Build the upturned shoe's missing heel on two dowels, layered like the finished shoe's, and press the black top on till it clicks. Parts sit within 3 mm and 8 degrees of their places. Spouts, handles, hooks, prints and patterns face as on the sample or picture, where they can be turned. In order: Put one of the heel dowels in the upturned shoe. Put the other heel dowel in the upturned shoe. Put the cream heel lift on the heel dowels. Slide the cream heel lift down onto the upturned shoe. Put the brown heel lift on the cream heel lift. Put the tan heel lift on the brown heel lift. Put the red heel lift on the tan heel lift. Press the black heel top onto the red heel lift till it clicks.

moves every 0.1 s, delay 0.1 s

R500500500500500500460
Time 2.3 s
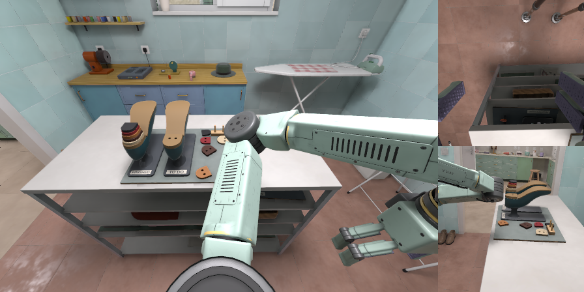C542 R573590276500600500400500502120e516565337

R498500503501498500460e493493500
R495500507502494500460e481483500
R493500510503491500460e473476499
R492500512503490500460e470474497
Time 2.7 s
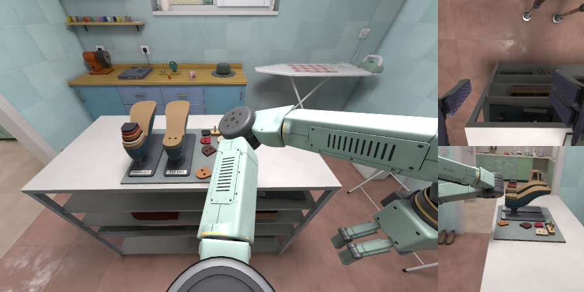C542 R572591279500600502400500495098e510559337

R490500515504488499460e464469493
R488500519505485499467e461469491
R486500522505482498500e464478491
R486500523505481498500
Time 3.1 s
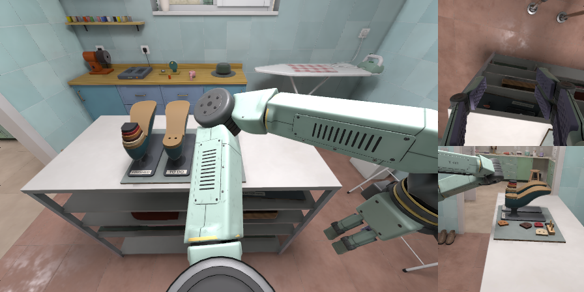C542 R566591287500600509404503473061e495547334

R486500522505482498500
R486500522506482497500
R485500522506482497500
R486500522506482497500
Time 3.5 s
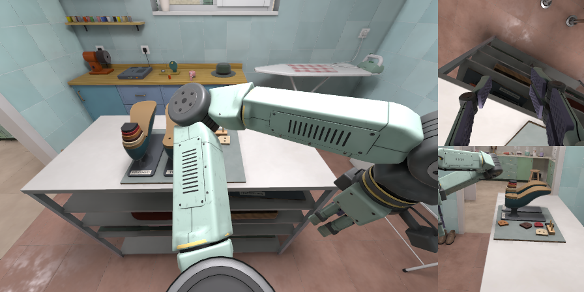C542 R560591296501599517415510449056e483545331

R486500522506482496500
R486500522506482496500
R485500522506482496500
R486501522506483496500
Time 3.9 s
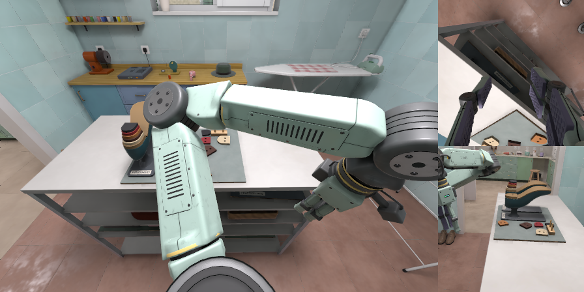C542 R554591306501597526432519429056e472543327

R486500522506483495500
R486500522506483494500
R485500522506482494500
R485500522505483493500
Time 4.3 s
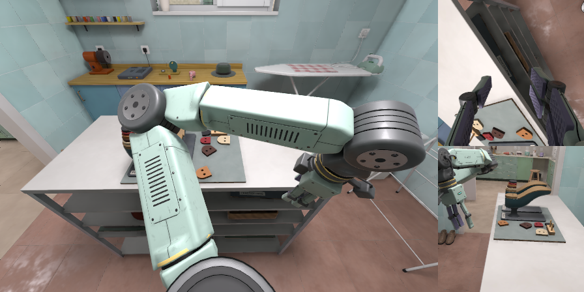C542 R548591315501594534455531416056e462543323

R486500522505483493500
R486500522506483493500
R486500521506483493500
R486500522506483492500e481506491
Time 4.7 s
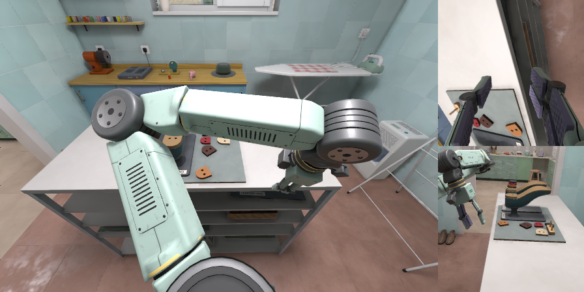C542 R542591325501591542481541411056e453544318

R486500522506484492500
R486500522506484492500
R485500522506484491500
R485500522505484490500
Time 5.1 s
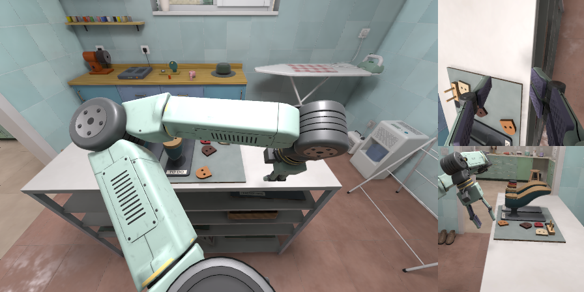C542 R536591334501587550508549413056e445547314

R486500522505485490500
R487500522506485490500
R486500521506485490500
R485500521506485490500
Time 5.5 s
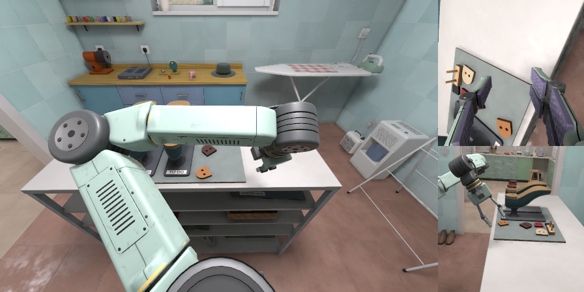C542 R530591344502582557535553422056e438550309

R485500522506485489500
R486500522505485489500
R486500522505486489500
R486500522506486488500
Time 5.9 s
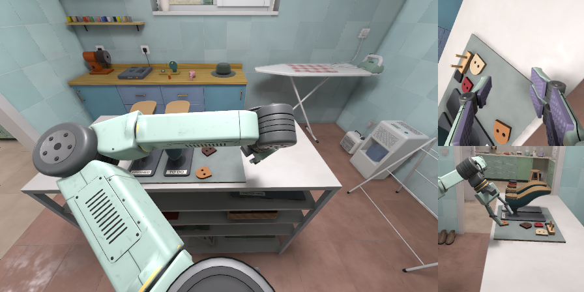C542 R523591353502577563559550437056e433555306

R485500522506486488500
R485500522506486487500
R486500522506487487500
R486500522506487487500
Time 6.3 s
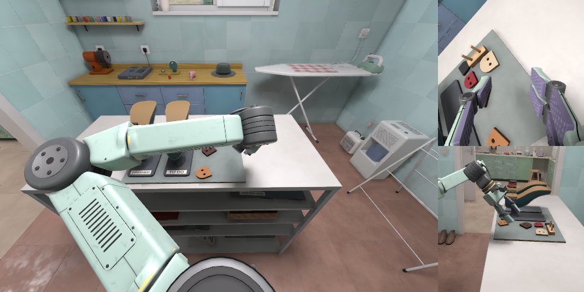C542 R517591363502571570579542455056e428561302

R486500521505487487500
R486500521505488487500
R485500522506488486500
R486500522506488486500
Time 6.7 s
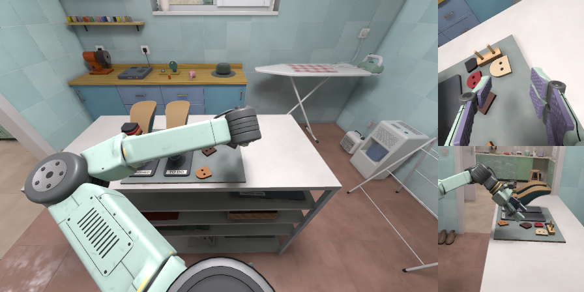C542 R511591372502565576593527474056e424569300

R486500520505489487500
R487500520505490487500
R489500517505491488500
R492500513504493491500
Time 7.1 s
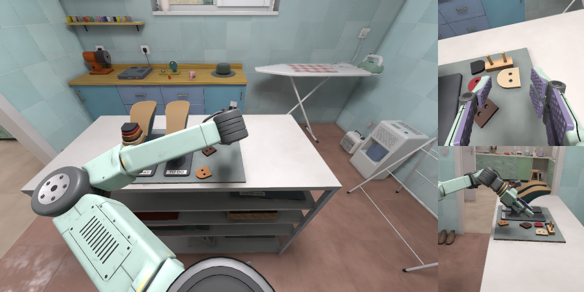C542 R506591381502559581599510490056e423577299

R493500510503495493500
R493500509502496494500
R495500507501497495500
hold
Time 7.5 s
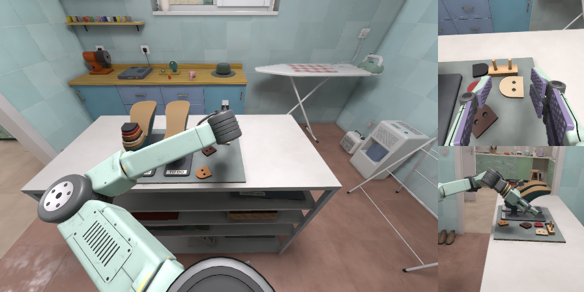C542 R503591385503556583600500497056e422582298

hold
R500501501501500500469
R500504505
R500508510
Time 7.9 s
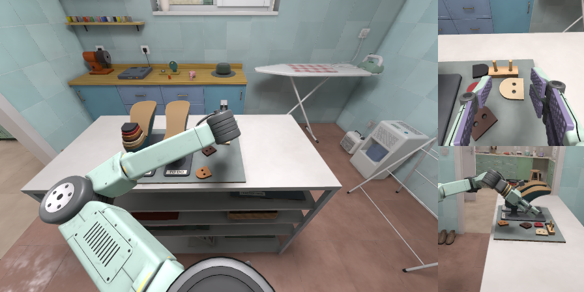C542 R503592386503556583600500497050e422583298

R500514520
R500521529
R501525533
R500524532
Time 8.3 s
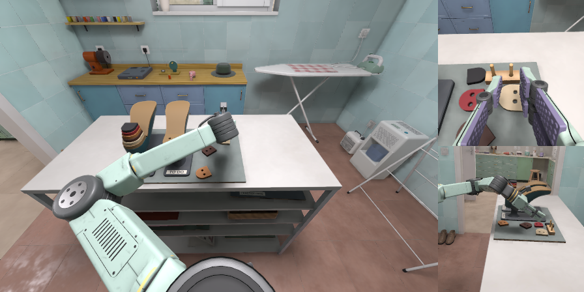C542 R503600397503556583600500497025e425587302

R500520528
R500516523
R501511516500500500500
R500507510
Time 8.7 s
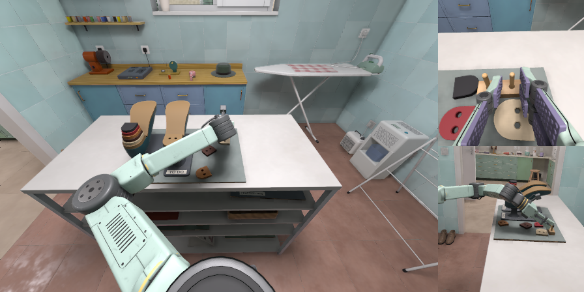C542 R503607407502556583600500497025e428591306

R500503505
hold
hold
R500500500500500500475
hold
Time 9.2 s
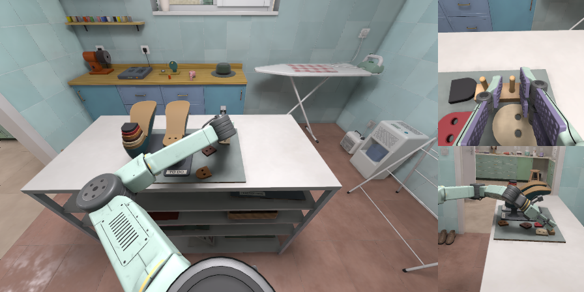C542 R503608408502556583600500497025e428592306

hold
hold
hold
hold
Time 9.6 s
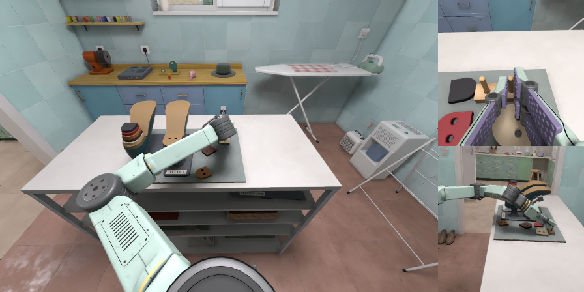C542 R503608408503556583600500497007e428592306

hold
hold
hold
hold
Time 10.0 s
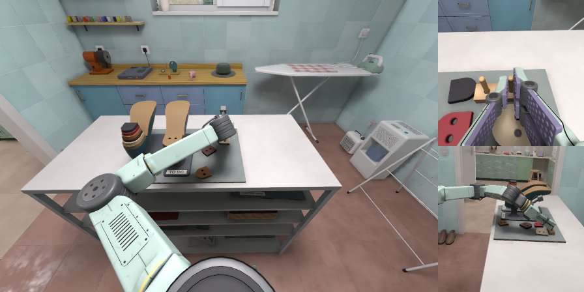C542 R503608408503556583600500497006e428592306

R500493500
R499485499
R497473494
R493464489
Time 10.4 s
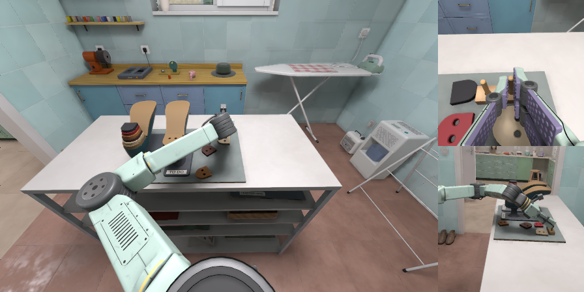C542 R503604408503556583600500497006e428589306

R489464478500502500500
R484467468500503500500
R479472462
R478475459500502500500
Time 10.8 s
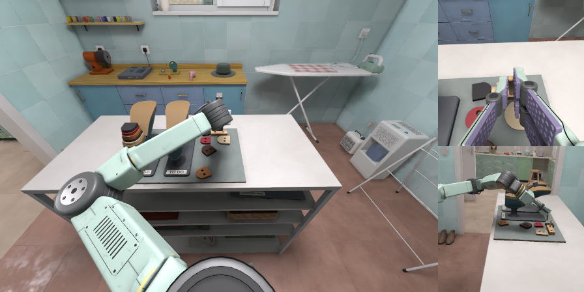C542 R497589397505556583600500495006e421583297

R477478458499503500500
R476481457499503500500
R474483456499503500500e481500454
R474484456500503500500e484503451
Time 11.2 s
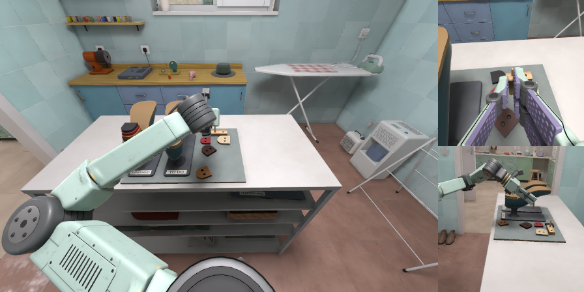C542 R487580379508556583600500491006e413582279

R475485458500503500500
R475487458
R474487458499502500500
R475488459499503500500
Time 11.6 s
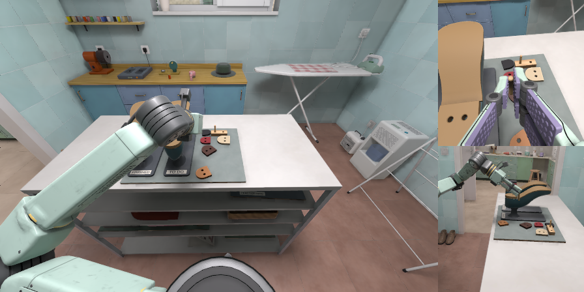C542 R476573360510556582599500488006e409586259

R478490465500503500500
R483492473500502500500
R488495482
R492497489
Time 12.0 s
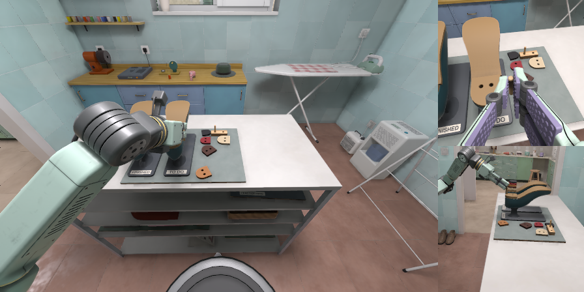C542 R468569347513556582599500484006e409591246

R497499495
hold
hold
hold
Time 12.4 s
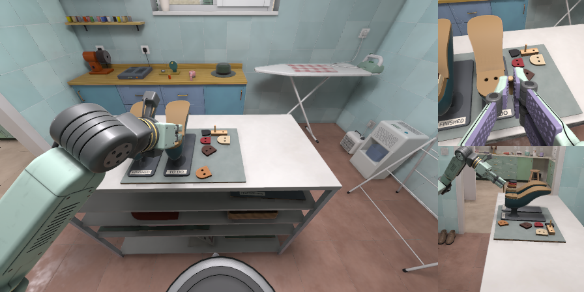C542 R467569345513556582599500484006e409591245

R496501504499500500500
R491501509
R484502517498500500500
R479504523497500501500
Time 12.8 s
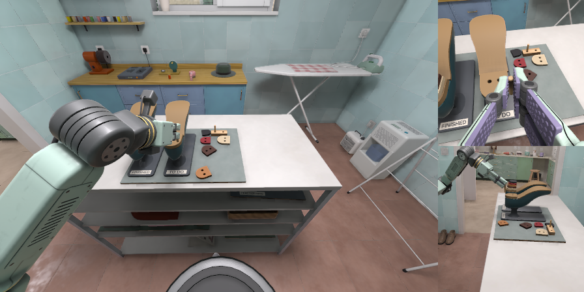C542 R463569349513557581599500484006e409592246

R479505523497500501500
R482505519497500501500
R488505512
R494505506
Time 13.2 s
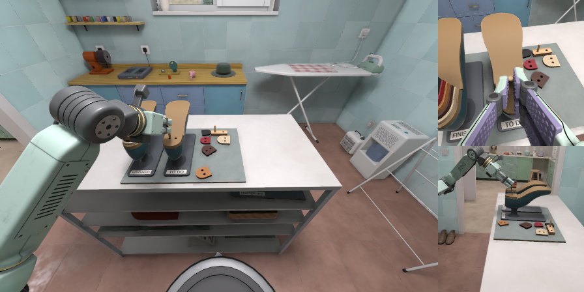C542 R455571357513561578599500483006e409591250

R497503503
hold
hold
hold
R501502500
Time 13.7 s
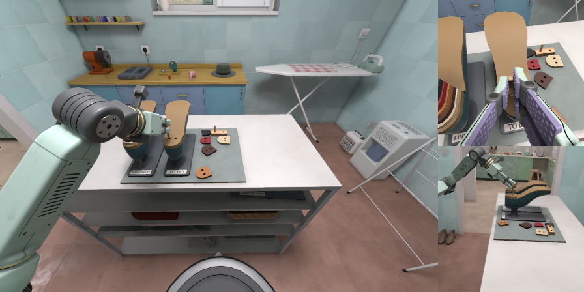C542 R455572357513561578599501484006e409592250

R502504500
R501505500
R500505500
R500505500
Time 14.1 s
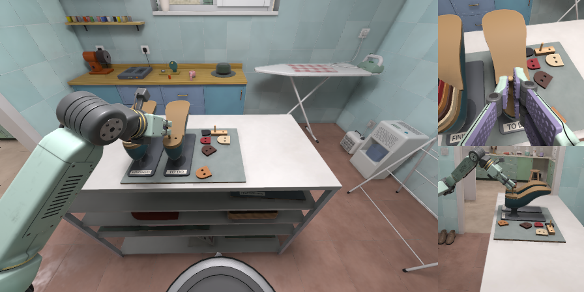C542 R455574357513561578599501484006e409593250

R500507500499500500500
R501508500
R501508500
R501509500
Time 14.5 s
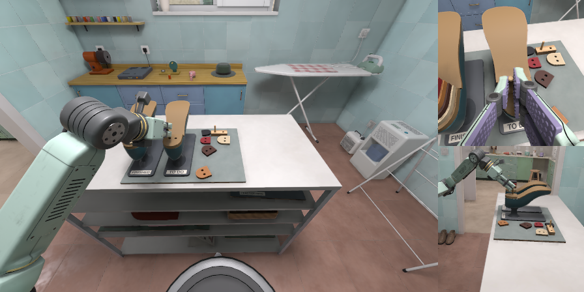C542 R455576358512560579599501484006e409595249

R501511500498500500500
R501512501497500500500
R501514501496500500500
R501517501495501500500
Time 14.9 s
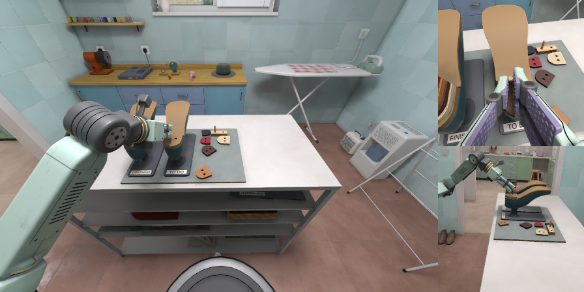C542 R455578358512560579599501484006e409596249

R501516501495501499500
R501512501
R501510501494500500500
hold
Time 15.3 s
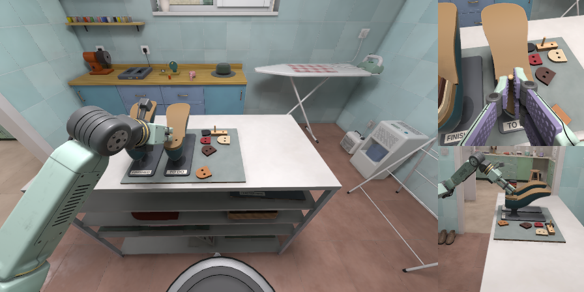C542 R455580358513562578599500484006e410597249

hold
R501504501498500500500
R501500501499500500500
R501496501500500500500
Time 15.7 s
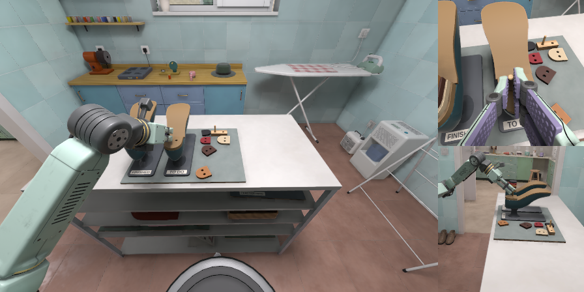C542 R455580358512562577599500484006e409596249

R501493500502500500514
hold
hold
hold
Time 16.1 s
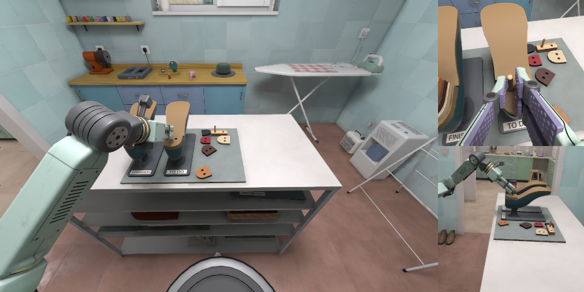C542 R455578357512561578599501484019e409596249

hold
hold
R500499500500500500513
R500494499
R500486499
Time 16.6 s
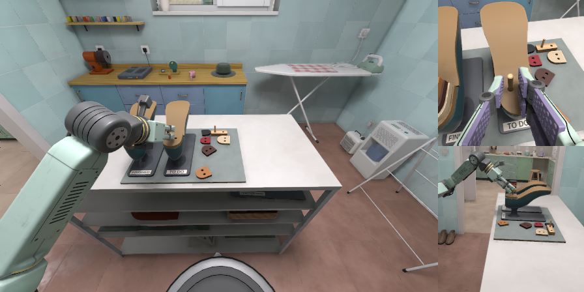C542 R455577357512561578599501484022e409595249

R505476501
R512470505500499500500
R524480515500497500500
R534497526501496500500
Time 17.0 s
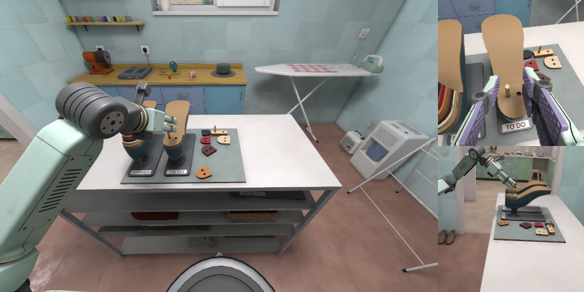C542 R458567359511561578599501485033e409584256

R537513532501496500500
R534522533501496500500
R531528532502495499500
R529531532502495499500
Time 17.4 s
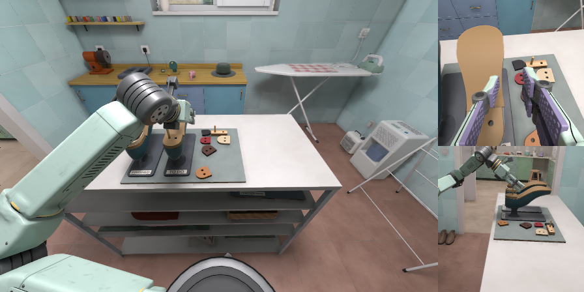C542 R473573372506561579600501492033e411579272

R527533531502496500500
R525534531501496500500
R525535531501496500500
R523534529502496500500
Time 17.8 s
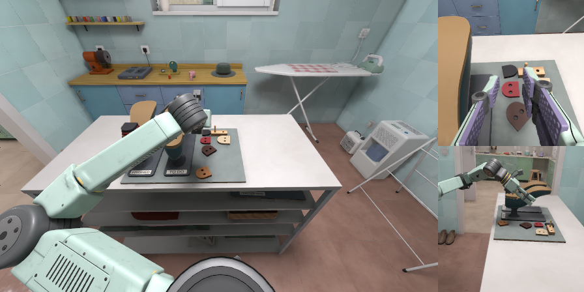C542 R485587386501559581600500498033e416581287

R519530524502497500500
R515525519501497499500
R510517514
R506510508500499500500
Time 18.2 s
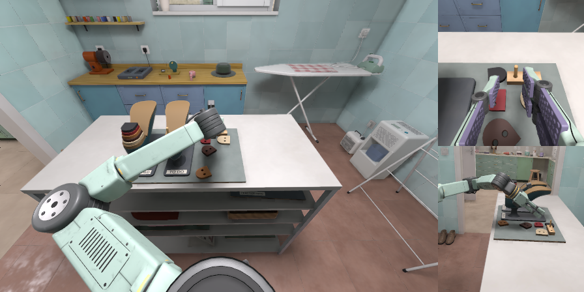C542 R492599396498558582600500503033e421586297

R503504503
R501502501
hold
hold
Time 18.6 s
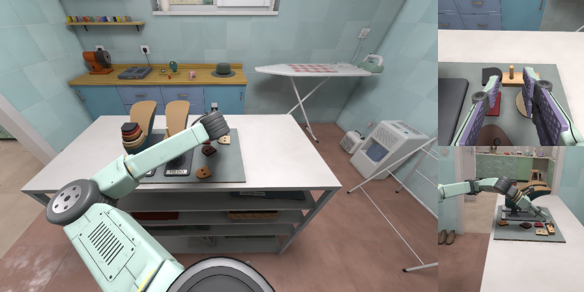C542 R493600397497558582600500504033e422586298

R499504505500500500491
R499509512
R499514519
R499515522
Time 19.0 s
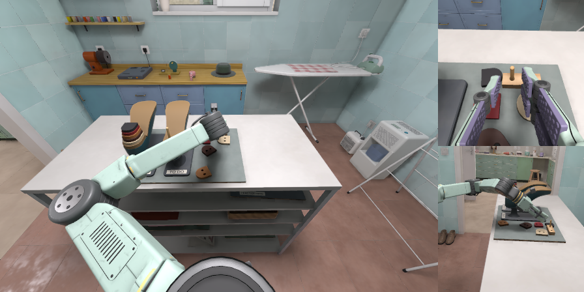C542 R493603401497558582600500504024e423588300

R500513518
R500509512501500500500
R500504506
R500501502
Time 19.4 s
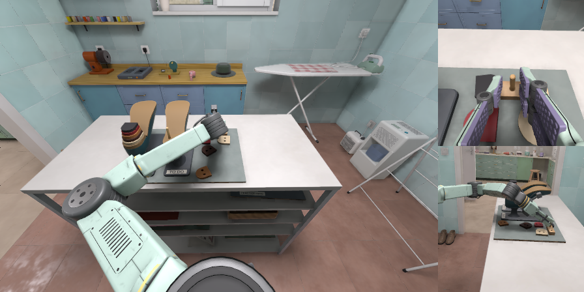C542 R493608407497557582600500504024e425591302

hold
R500500499500500500475
hold
hold
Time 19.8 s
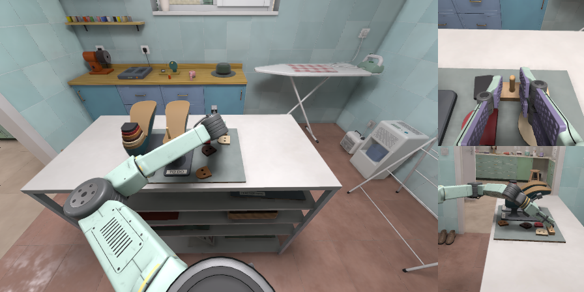C542 R493608408497557582600500504020e425591302

hold
hold
hold
hold
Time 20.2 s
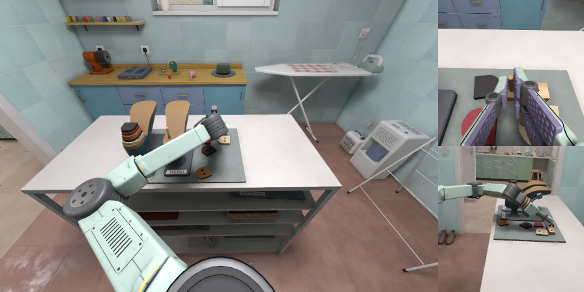C542 R493608408497557582600500504007e425591302

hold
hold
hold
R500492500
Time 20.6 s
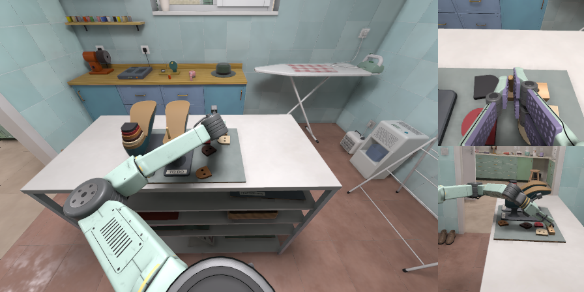C542 R493608408497557582600500504006e425591302

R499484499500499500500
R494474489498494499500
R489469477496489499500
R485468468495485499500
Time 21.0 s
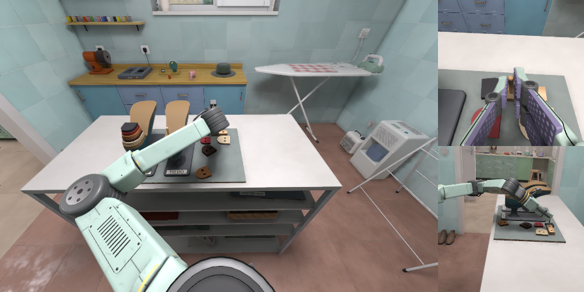C542 R490598403491559580599499512008e425584302

R483472464494482499500e500470499
R482474462495480499500
R482473461496480500500e501461495
R482473460497480500500e500444485
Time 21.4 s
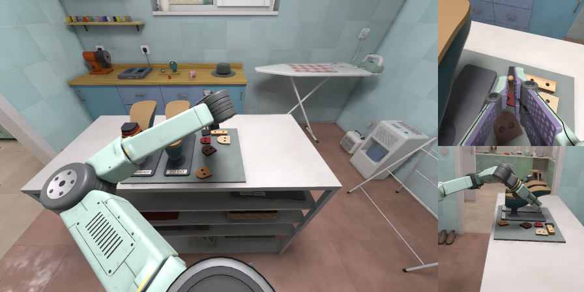C542 R483586387472564571593499538007e425571301

R481474461498480501500e502434477
R480475461500479501500e505441476
R480476463501479502500e506459482
R479478464502480503500
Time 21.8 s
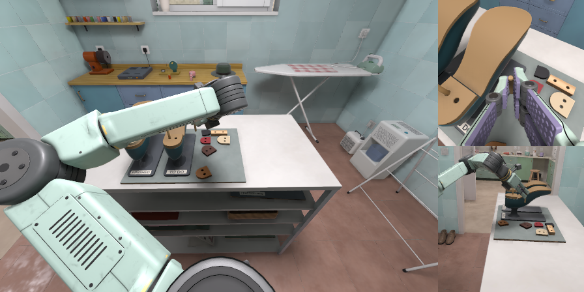C542 R475575371451564560578500563006e426548292

R477481467502481503500e504474483
R476489474503483503500e504472478
R476498482503486503500e502480481
R482505491502491502500
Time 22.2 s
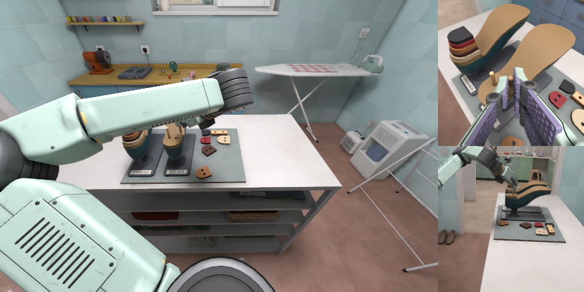C542 R465570360436559549561500579006e427539284

R489508496501495501500
R496506499
hold
R500500500
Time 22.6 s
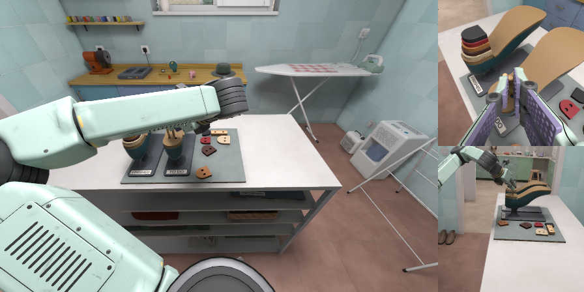C542 R462572358433558547557500582006e426539283

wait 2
R501501501
R501503502
R501505501
R501506500
